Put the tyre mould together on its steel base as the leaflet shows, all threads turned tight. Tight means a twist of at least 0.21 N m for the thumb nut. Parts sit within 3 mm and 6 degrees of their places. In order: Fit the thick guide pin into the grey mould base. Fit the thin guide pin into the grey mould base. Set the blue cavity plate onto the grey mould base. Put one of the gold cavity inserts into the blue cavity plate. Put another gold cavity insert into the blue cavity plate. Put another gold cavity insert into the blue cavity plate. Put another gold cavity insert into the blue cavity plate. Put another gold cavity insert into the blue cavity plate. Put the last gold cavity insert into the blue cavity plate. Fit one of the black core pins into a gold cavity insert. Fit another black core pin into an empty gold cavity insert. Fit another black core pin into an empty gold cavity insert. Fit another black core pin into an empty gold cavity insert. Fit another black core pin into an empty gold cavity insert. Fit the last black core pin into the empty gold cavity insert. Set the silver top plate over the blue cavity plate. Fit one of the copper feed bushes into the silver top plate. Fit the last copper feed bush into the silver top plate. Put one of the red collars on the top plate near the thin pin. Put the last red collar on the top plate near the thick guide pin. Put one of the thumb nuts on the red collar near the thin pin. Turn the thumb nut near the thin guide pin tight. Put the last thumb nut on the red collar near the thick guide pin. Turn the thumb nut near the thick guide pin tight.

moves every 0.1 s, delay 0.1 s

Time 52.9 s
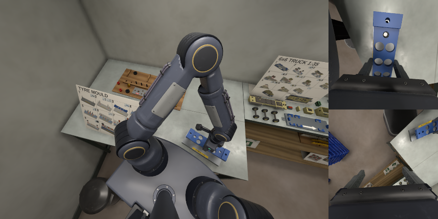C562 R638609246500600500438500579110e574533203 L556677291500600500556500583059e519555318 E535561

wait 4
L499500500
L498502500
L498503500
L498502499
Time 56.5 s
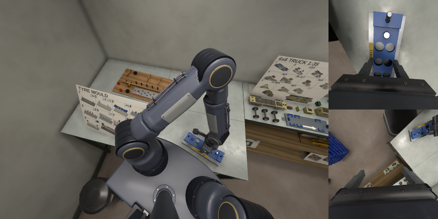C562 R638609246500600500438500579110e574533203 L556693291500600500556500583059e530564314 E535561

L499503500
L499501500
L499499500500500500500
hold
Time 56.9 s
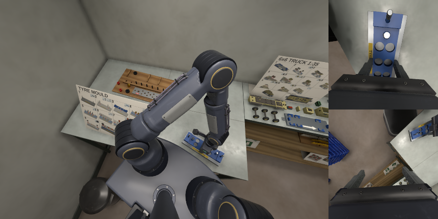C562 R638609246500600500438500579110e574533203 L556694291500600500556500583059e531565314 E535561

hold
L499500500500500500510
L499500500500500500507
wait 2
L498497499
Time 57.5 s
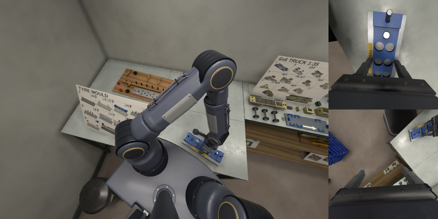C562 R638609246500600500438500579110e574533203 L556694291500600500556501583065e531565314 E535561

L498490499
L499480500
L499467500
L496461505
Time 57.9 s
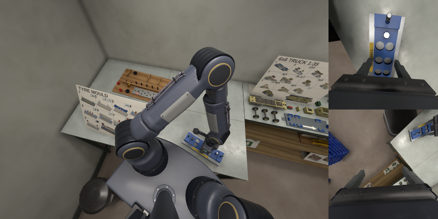C562 R637609246500600500438500579110e574533203 L556690291500600500556501583066e528563315 E535561

L491465513
L487472524e465485520
L481481534e463490524
L477490542e464494524
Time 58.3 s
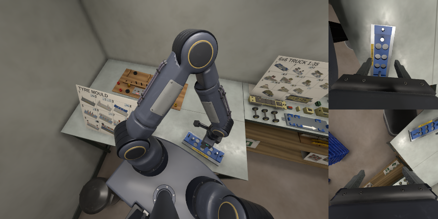C562 R638609246500600500438500579110e574533203 L554675296500600500556500583066e514554321 E535561

L475496545e466497523
L475499545
L475499546
L475499546
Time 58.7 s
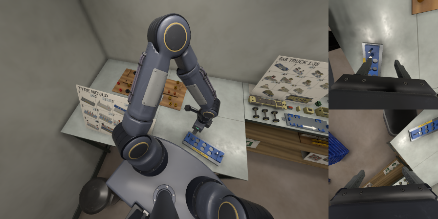C562 R638608246500600500438500579110e574533202 L544672315500600499556501583066e499552331 E535561

L475500546
L475500545
L475499545
L475500546
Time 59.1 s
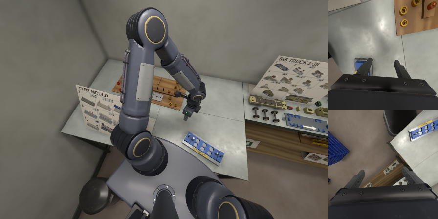C562 R638608246500600500438500579110e574533202 L533672336500600499556501583066e485552338 E535561

L476501545
L477505543
L479511538
L484515528
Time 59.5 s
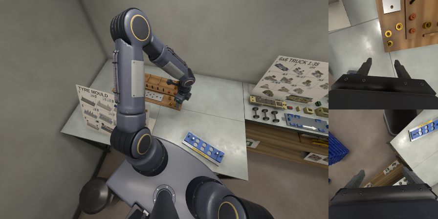C562 R638608246500600500438500579110e574533202 L523673356500600500556500583066e474555343 E535561

L491515516
L497511506
hold
L499500499
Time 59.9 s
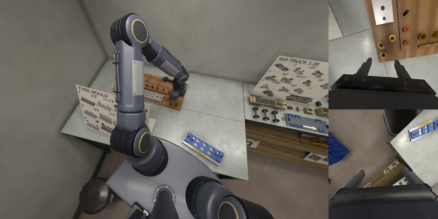C562 R638608246500600500438500579110e574533202 L519680364500600500556500583066e472560347 E535561

hold
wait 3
L500500499
hold
hold
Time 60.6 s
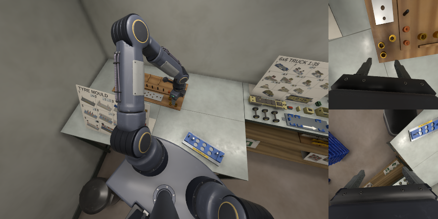C562 R638608246500600500438500579110e574533202 L519680364500600500556500583066e472560347 E535561

L500504499500500500467
L500510499
L500518500
L500524500
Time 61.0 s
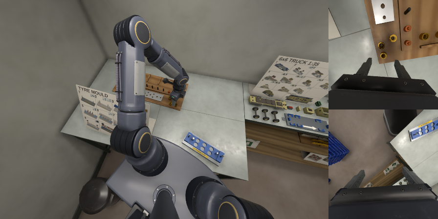C562 R638608246500600500438500579110e574533202 L519683364500600500556500583066e474562348 E535561

L499524500
L499519500
L499514499
L499508499
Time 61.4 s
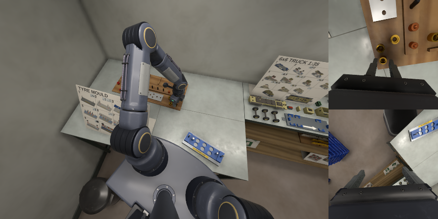C562 R638608246500600500438500579110e574533202 L519693364500600500556501583033e478568352 E535561

hold
L500500500
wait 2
L499499499500500500467
hold
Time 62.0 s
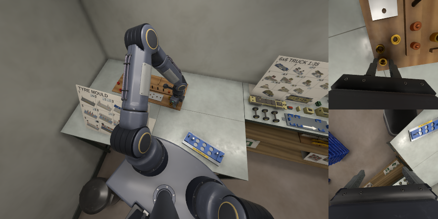C562 R638608246500600500438500579110e574533202 L519694364500600500556500583033e479570352 E535561

hold
L499500500
hold
hold
hold
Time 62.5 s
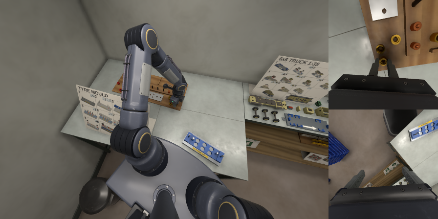C562 R638608246500600500438500579110e574533202 L519694364500600500556500583023e479569353 E535561

hold
L499492499
L500483499
L502469496
L504458491e484475484
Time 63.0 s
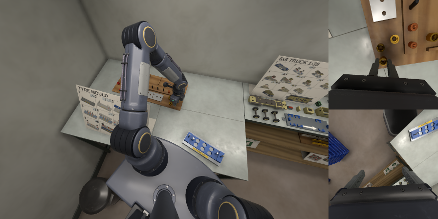C562 R638608246500600500438500579110e574533202 L519690363500600500556500583023e478567351 E535561

L508457483
L512464475
L518476467
L522486459
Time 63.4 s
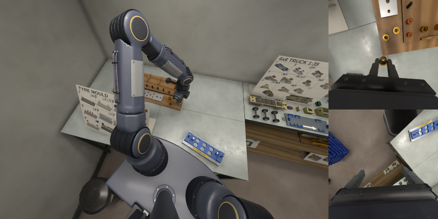C562 R638608246500600500438500579110e574533202 L524673356500600500556500583023e473556343 E535561

L525493454
L526498453
L526500452
L526500451
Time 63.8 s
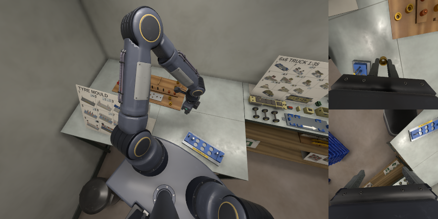C562 R638608246500600500438500579110e574533202 L535670336499600500556500583023e483552338 E535561

L526499451500500499500
L526499451
L526500453
L525502454
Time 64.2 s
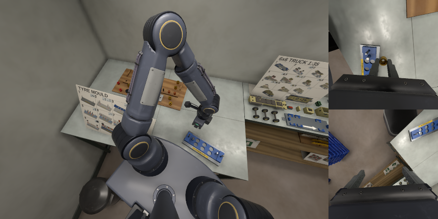C562 R638608246500600500438500579110e574533202 L546670315500600500556500583023e498551331 E535561

L524508455
L521516460e539513482
L514526472e536518487
L509533482
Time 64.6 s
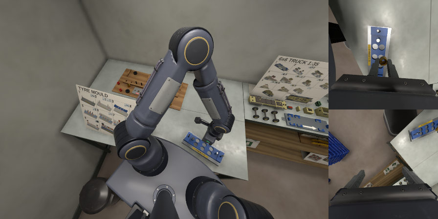C562 R638609246500600500438500579110e574534203 L556676296500600500556500583023e514554322 E535561

L504530492
L501520498
L498509500
L498502500
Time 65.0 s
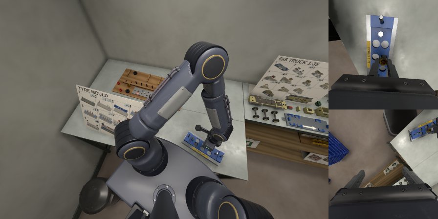C562 R637609246500600500438500579110e574533202 L558687293500600500556500583023e525562318 E535561

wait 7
L498500500
hold
hold
L499499500
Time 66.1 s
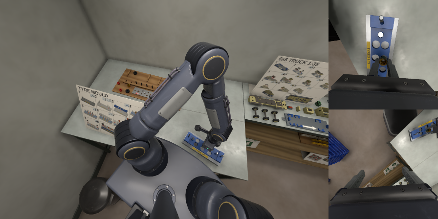C562 R638609246500600500438500579110e574533202 L558688293500600500556500583023e526562318 E535561

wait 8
L499501500
L499503500
L500504500
hold
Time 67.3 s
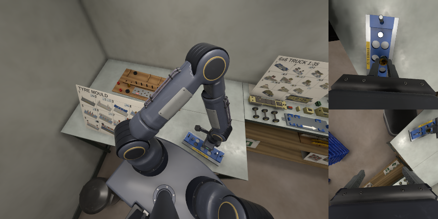C562 R638609246500600500438500579110e574533202 L558689293500600500556500583023e526563318 E535561

L499501500
hold
L498501500
hold
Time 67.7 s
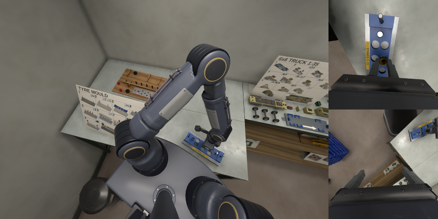C562 R638609246500600500438500579110e574533202 L558689294500600500556500583023e527563318 E535561

L499501500
L499503500
L499505500
L499504500
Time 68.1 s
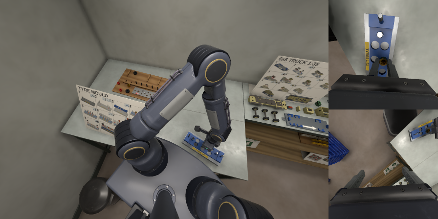C562 R638609246500600500438500579110e574533203 L558691294500600500556500583023e527564318 E535561

L499503500
hold
L499499500
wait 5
L499500499500500500510
hold
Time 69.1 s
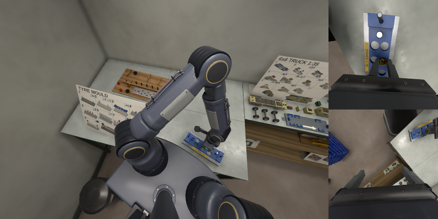C562 R638609246500600500438500579110e574533203 L558692294500600500556500583023e528565318 E535561

hold
hold
L499497500
L499491500
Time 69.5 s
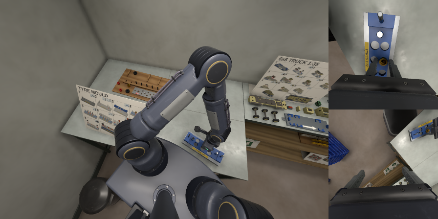C562 R638609246500600500438500579110e574533203 L558692294500600500556500583033e528565318 E535561

L498482500
L497470502
L494464507
L487468517
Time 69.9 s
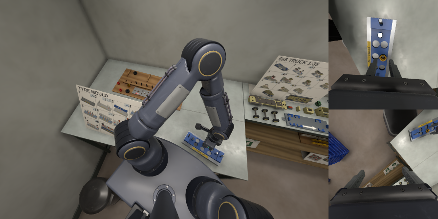C562 R637609246500600500438500579110e574533203 L558682294500600500556500583033e523560319 E535561

L481476527
L475486536
L471493541
L469497544
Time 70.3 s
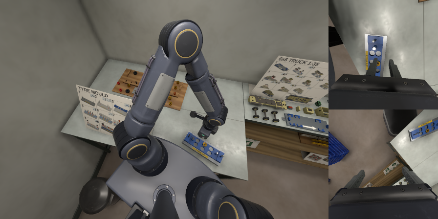C562 R638609246500600500438500579110e574533203 L549673308500600500556500583033e508552326 E535561

L470499543
L469500544
L469500544
L470500544
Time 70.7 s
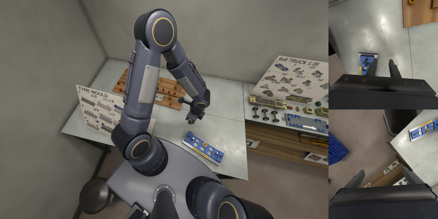C562 R638609246500600500438500579110e574533202 L536673327500600500556500583033e492551334 E535561

L471500544
L470499543
L470499543
L470501543
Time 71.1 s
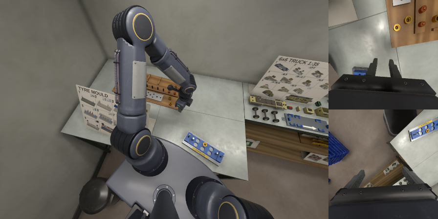C562 R638608246500600500438500579110e574533202 L524673346500600500556500583033e477552339 E535561

L471504543
L474509538
L479514530
L488515518
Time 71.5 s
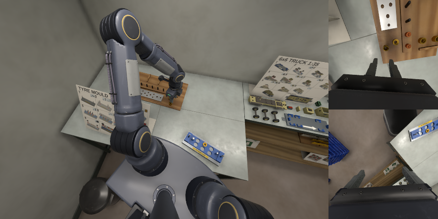C562 R638608246500600500438500579110e575533202 L512676364500600500556500583033e467556343 E535561

L494513508
L498507501
hold
hold
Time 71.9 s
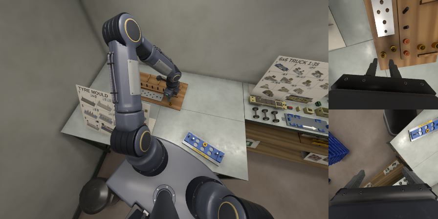C562 R638608246500600500438500579110e574533202 L510680367500600500556500583033e467560346 E535561

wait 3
L500499499
hold
hold
L500504499
L500510499
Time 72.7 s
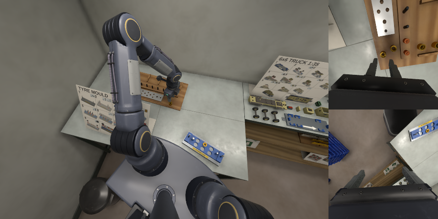C562 R638608246500600500438500579110e574533202 L510680367500600500556500583033e467559346 E535561

L499518500
L499524500e506517512
L499524499
L500520499
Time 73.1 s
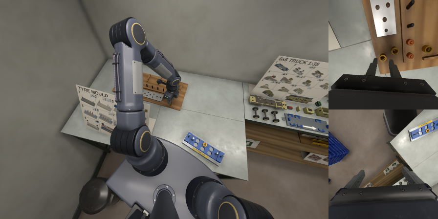C562 R638608246500600500438500579110e574533202 L510689367500600500556500583033e469564350 E535561

L500514499
L499508500
L499503500
hold
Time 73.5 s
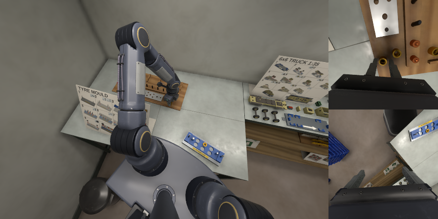C562 R638608246500600500438500579110e574533202 L510694367500600500556500583033e472569353 E535561

hold
L500499499500500500467
hold
hold
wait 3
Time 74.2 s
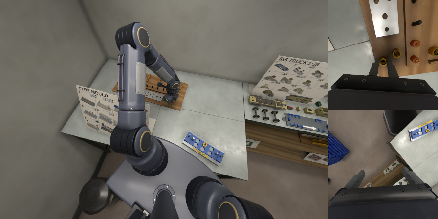C562 R638608246500600500438500579110e574533202 L510694367500600500556500583023e472569353 E535561

hold
hold
L499493499
L500484499
L501471497
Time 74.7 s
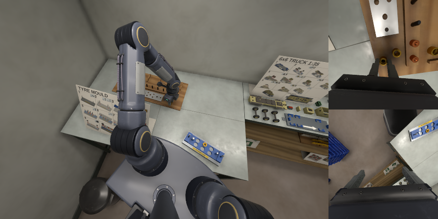C562 R638608246500600500438500579110e574533202 L510692367500600500556500583023e472568352 E535561

L503461493
L509458486
L514462479
L520474471
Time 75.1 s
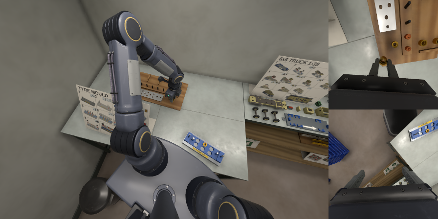C562 R638608246500600500438500579110e575533202 L513676363500600500556500583023e468558345 E535561

L525483464
L528492459
L529498458
L530500458
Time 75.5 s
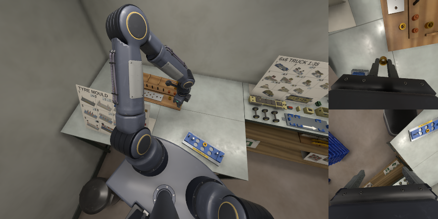C562 R638608246500600500438500579110e574533202 L524670347500600500556500583023e473552339 E535561

L530500457
L529500457
L530499457
L530499457
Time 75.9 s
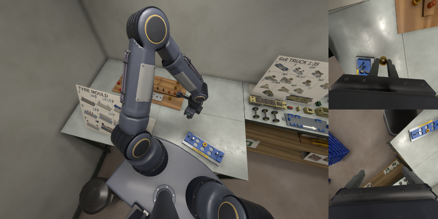C562 R638608246500600500438500579110e574533202 L537670329500600500556500583023e487551335 E535561

L530499457e533503488
L529499458500500499500e532504487
L529500459
L529500458
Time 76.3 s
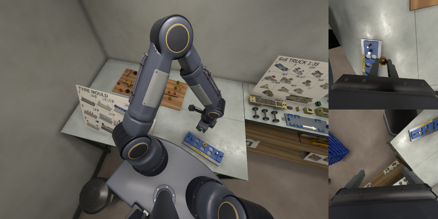C562 R638609246500600500438500579110e574533202 L551671310500600500556500583023e502552329 E535561

L529502458
L527509460
L523517467
L517527476
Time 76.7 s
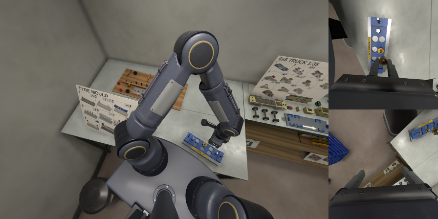C562 R638609246500600500438500579110e574533203 L563674293500600500556500583023e517555320 E535561

L510533485
L503528494
L500519498
L498508500
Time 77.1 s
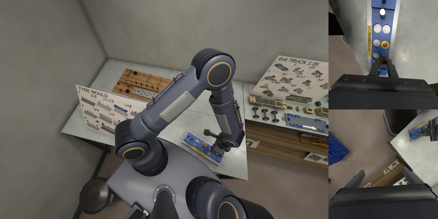C562 R637609246500600500438500579110e574533203 L567686287500600500556500583023e529564314 E535561

L498502500
L499499500
hold
hold
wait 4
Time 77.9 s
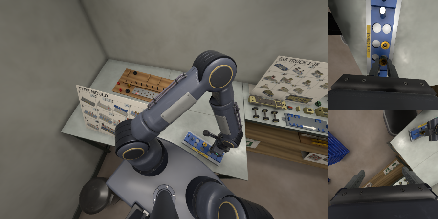C562 R637609246500600500438500579110e574533203 L567688287500600500556500583023e531565314 E535561

hold
hold
L498499500
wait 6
L499500500
L500502501
L500503501
